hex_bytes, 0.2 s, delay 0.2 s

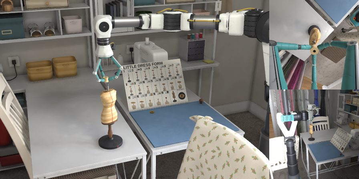R -150 593 1470, 0 100 0, 47 0 -88, 22, tips 0 -17 167, 15 9 167, -15 9 167. Base. Camera 1698, -1 39 92, 100 1 0

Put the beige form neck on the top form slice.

8067F8853800800800F63800800800800800800800800800800800800
